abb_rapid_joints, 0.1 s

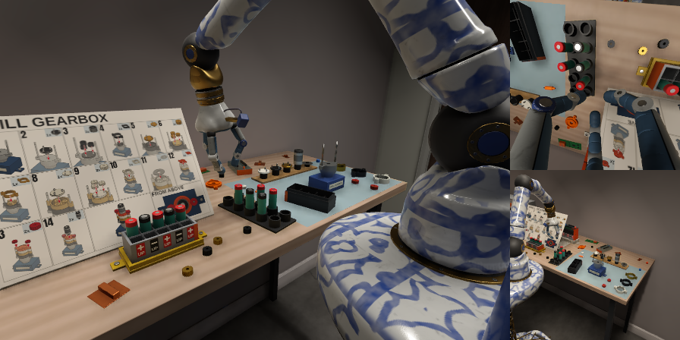R joints -34 28 -8 98 -9 58 -44, 487 169 146, 3 -21 -98, 24 95 -19, 31, tips 0 -24 146, 20 12 146, -21 12 147. Torso joints 592. Base. Camera -84 436 332, 81 -50 -30, -52 -85 2
MoveAbsJ [-33.5,28.2,-7.6,98.0,-9.2,58.0,-44.5], vmax, fine, tool0;
g_MoveTo 31.3;
Set_thumb [0.0,-23.7,146.3];
Set_index [20.2,11.8,146.1];
Set_middle [-20.7,12.1,146.8];
Set_torso [591.7];
Set_base [0.0,0.0,0.0];

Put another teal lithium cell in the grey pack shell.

MoveAbsJ [-32.4,29.6,-10.1,98.7,-11.4,56.3,-42.1], vmax, fine, tool0;
g_MoveTo 31.4;
Set_index [20.4,12.1,146.2];
Set_middle [-20.1,11.6,146.1];
Set_base [-0.2,0.1,0.0];
